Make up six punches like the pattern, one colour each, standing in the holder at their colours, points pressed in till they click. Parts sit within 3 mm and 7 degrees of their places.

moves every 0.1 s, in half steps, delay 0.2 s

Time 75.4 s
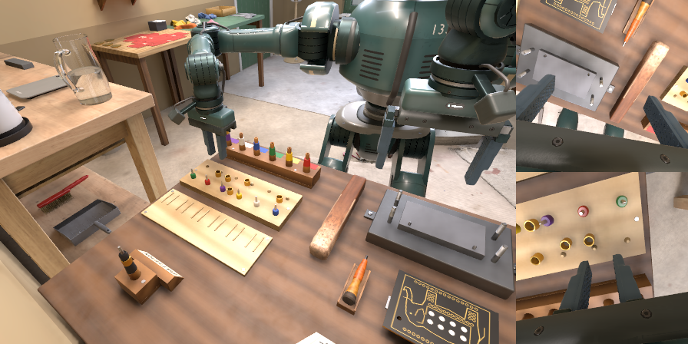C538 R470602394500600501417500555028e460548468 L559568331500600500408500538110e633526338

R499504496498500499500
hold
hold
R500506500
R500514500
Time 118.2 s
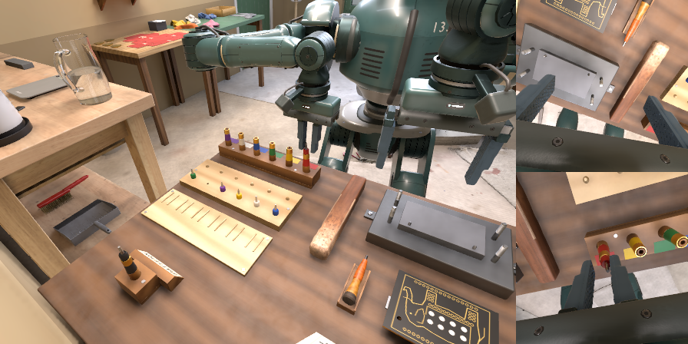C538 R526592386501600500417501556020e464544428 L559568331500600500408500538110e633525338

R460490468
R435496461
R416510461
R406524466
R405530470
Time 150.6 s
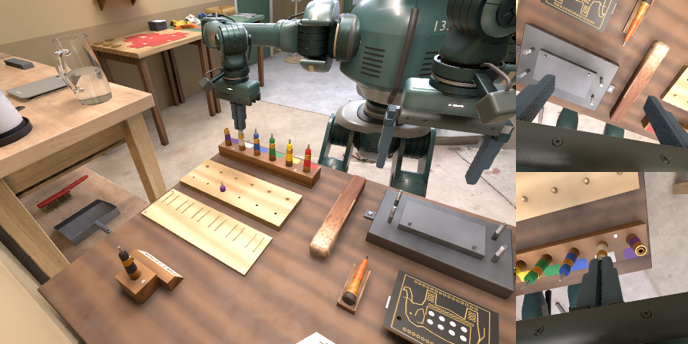C538 R485591413500600500417500556003e465545485 L559568331500600500408500538110e633524338

R499524502
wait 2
R499512502
R499504502501500498517
R499502502
hold
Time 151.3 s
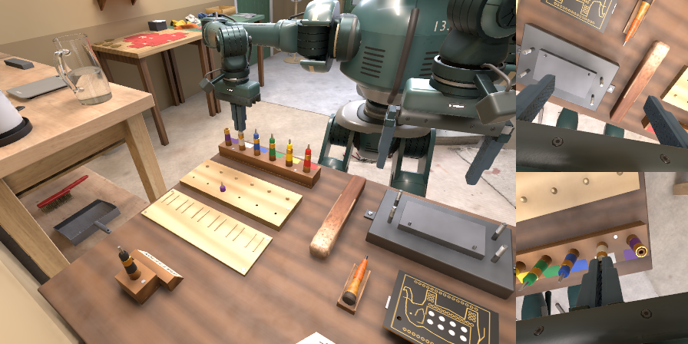C538 R485592413500600500417500556003e465545486 L559568331500600500408500538110e633525338

hold
R501500498
R496496492
R490490480
R479490460
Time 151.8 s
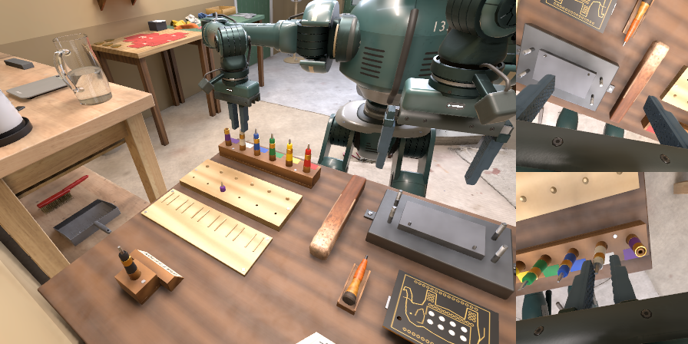C538 R485592413501600500417501556020e465545486 L559568331500600500408500538110e633525338

R475494440
R476510423
R479524414
R480532410e485502414 Le502500501
R480532410
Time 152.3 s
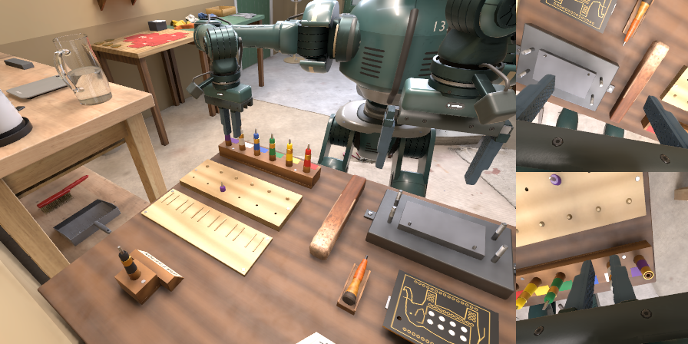C538 R480591401501600500417501556020e461545474 L559568331500600500408500538110e633525338

R480532416
R484532430
R488526450
R493518468
R496508486
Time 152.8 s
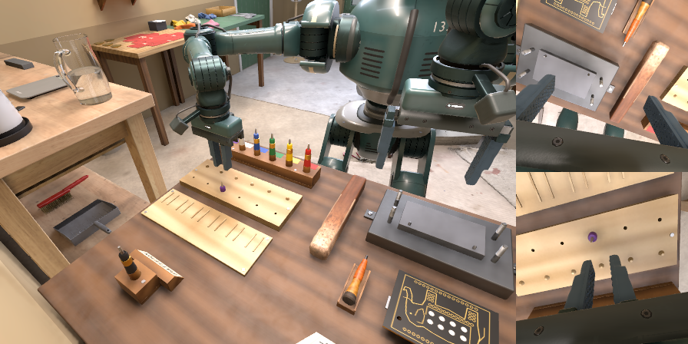C538 R475600379501600501417500556020e459547453 L559568331500600500408500538110e633524338

R499502496
hold
hold
R500508500
R500516500
R499526502
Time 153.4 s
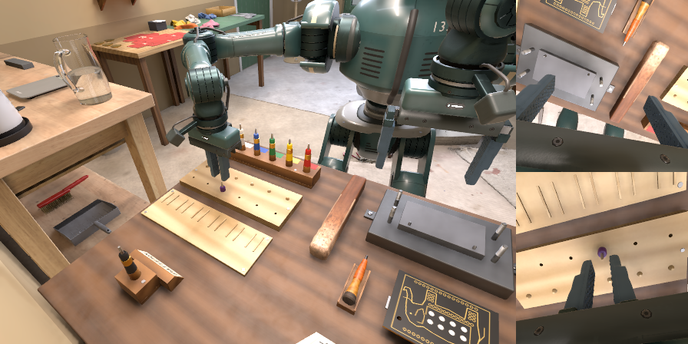C538 R474602375500600500417500556020e459547449 L559568331500600500408500538110e633524338

R499530502
R500526500
R500520500
hold
hold
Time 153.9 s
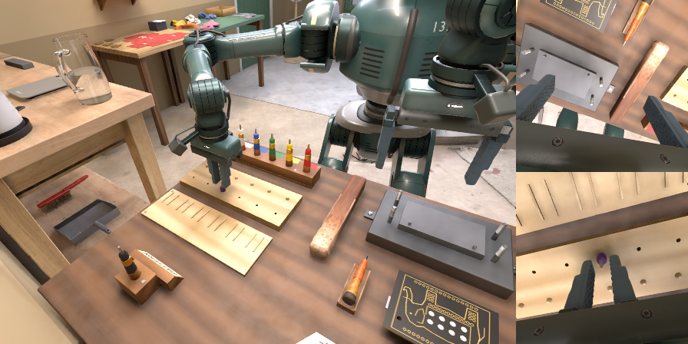C538 R474608375501600500417500556020e459549449 L559568331500600500408500538110e633524338

hold
R500500500500500500480
hold
hold
hold
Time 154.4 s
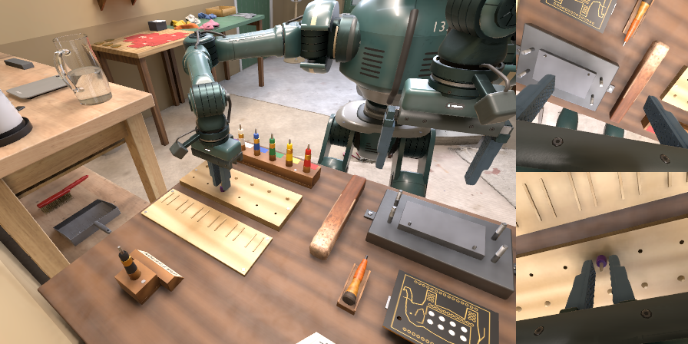C538 R474609375500600500417500556014e459550449 L559568331500600500408500538110e633524338

hold
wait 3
R500488500
R501472503
R500450513
R501436532
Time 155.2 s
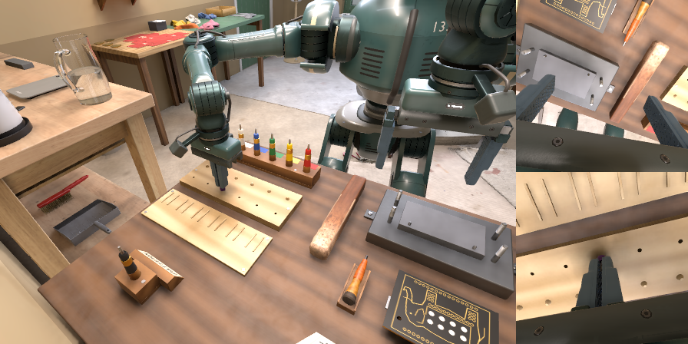C538 R474608375501600500417500556003e459549449 L559568331500600500408500538110e633524338

R500440559
R501450582
R500456594
R502458595
R502460593
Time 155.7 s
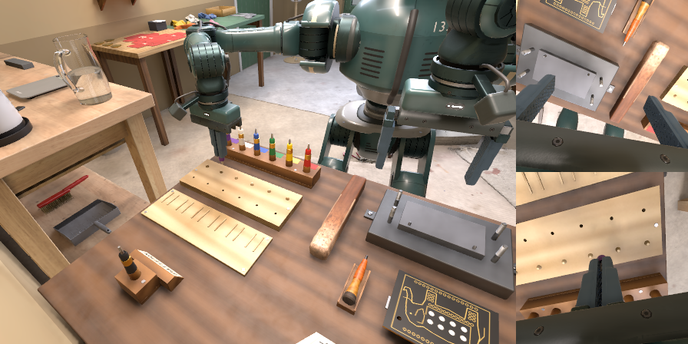C538 R474593389500600499417500556003e459546460 L559568331500600500408500538110e633524338

R502462593
R501472590
R499486584
R500500561e526508558
R501508536e518508535
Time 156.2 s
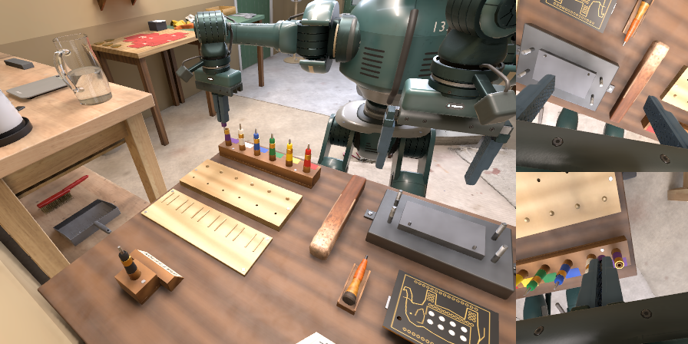C538 R474584413500600500417500556003e464545484 L559568331500600500408500538110e633525338

R499508516e508504515
R498504506
R500502500
hold
hold
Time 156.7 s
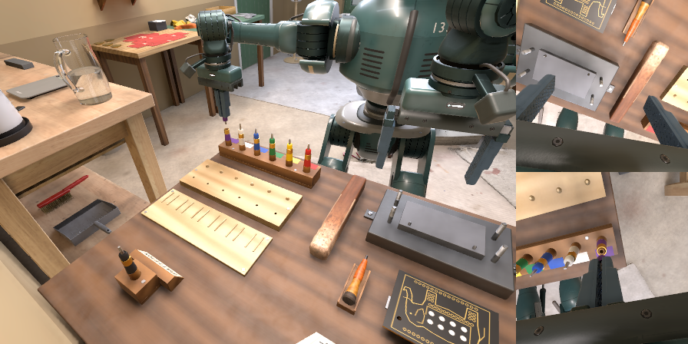C538 R474585420500600500417500556003e469546494 L559568331500600500408500538110e633525338

hold
R500502500
R500506500
R500510500
R500512500
R500512500
R500510500
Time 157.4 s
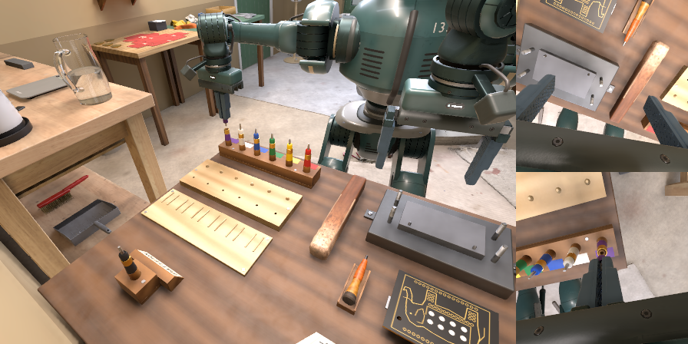C538 R474587420500600500417500556003e469546494 L559568331500600500408500538110e633525338

R500510500
R500510500
R500512500
R500512500
R500508500
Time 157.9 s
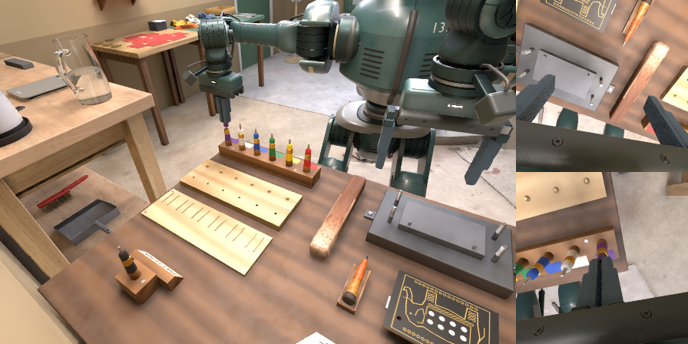C538 R474590420500600500417500556003e469546495 L559568331500600500408500538110e633525338

hold
hold
R500506500
R500512500
R500516500
R500522500
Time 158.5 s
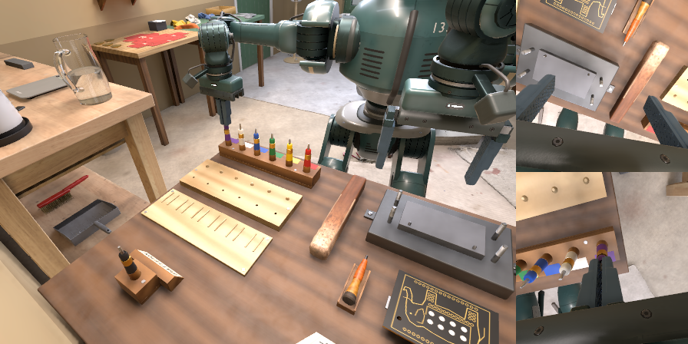C538 R474591420500600500417500556003e470546495 L559568331500600500408500538110e633525338

R500524500
R500526500
hold
hold
R499512502
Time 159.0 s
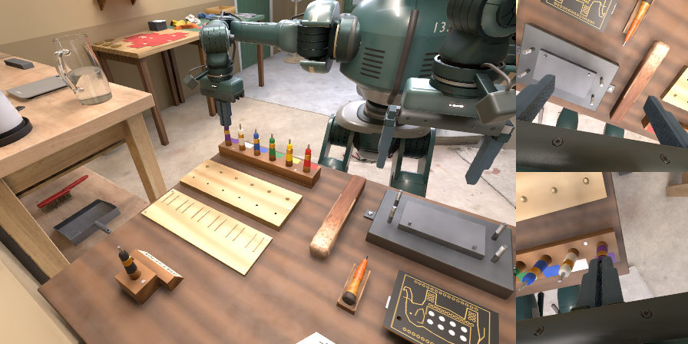C538 R474592420500600499417500556004e470546495 L559568331500600500408500538110e633525338

R499504502501500498523
R500502500
R500502500
hold
R500500500
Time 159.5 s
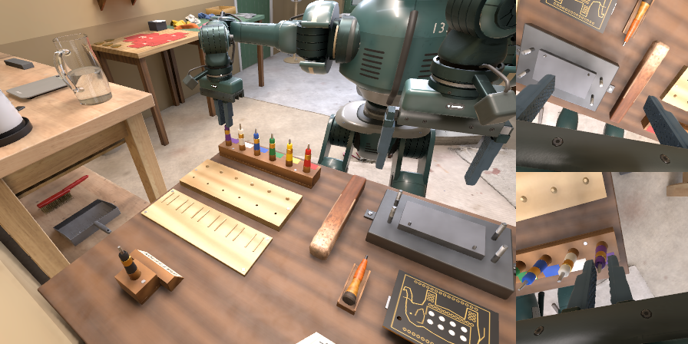C538 R474592420500600500417501556021e470546495 L559568331500600500408500538110e633525338

hold
R499498497
R493492489
R490482478
R505464464
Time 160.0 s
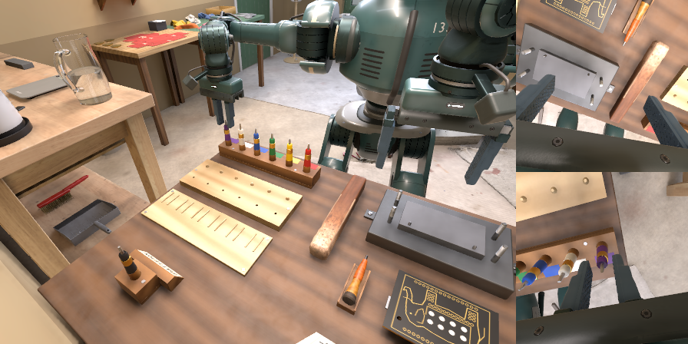C538 R474592420500600500417501556027e470546495 L559568331500600500408500538110e633525338

R525446453
R549434450
R563430453
R568434456e476480415
R563440461e483472419
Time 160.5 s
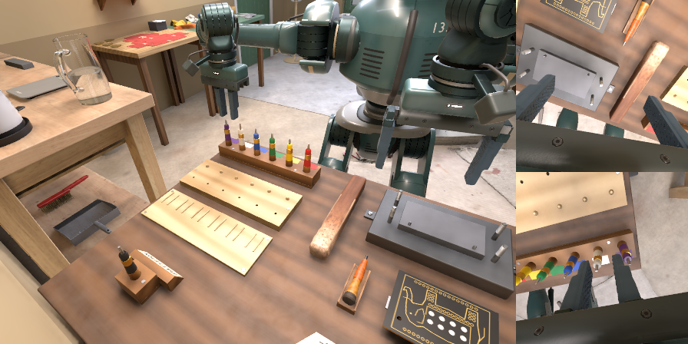C538 R480579409500600500417500556027e464545482 L559568331500600500408500538110e633525338

R547454471
R529470482
R513488492
hold
R501500498
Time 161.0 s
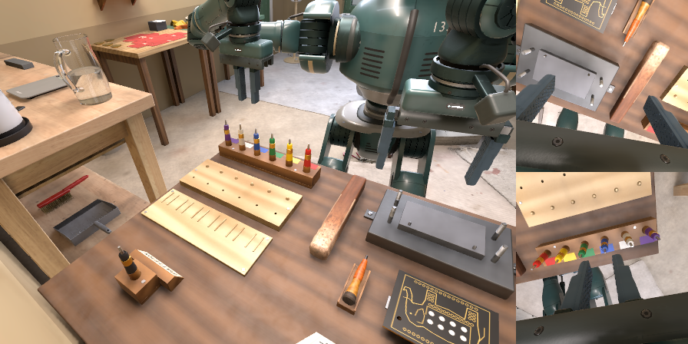C538 R493567402500600500417500556027e459540464 L559568331500600500408500538110e633525338

hold
R500500500
hold
hold
hold
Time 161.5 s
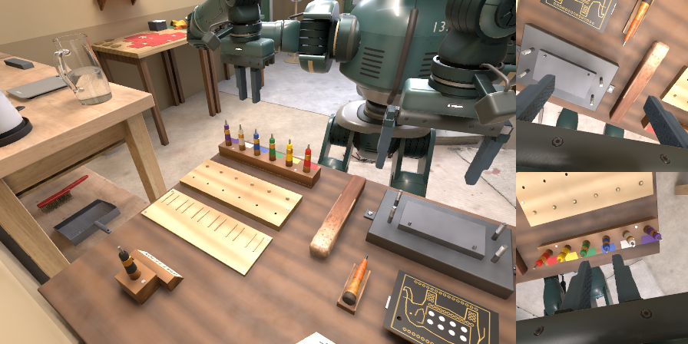C538 R493567401500600500417500556027e459539463 L559568331500600500408500538110e633524338

hold
hold
hold
hold
hold
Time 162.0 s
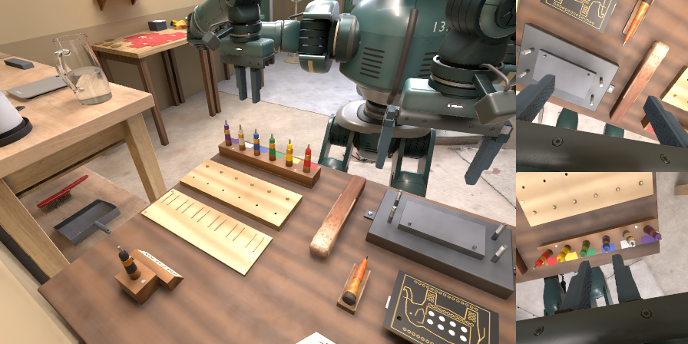C538 R493567401500600500417500556027e459539463 L559568331500600500408500538110e633524338

done
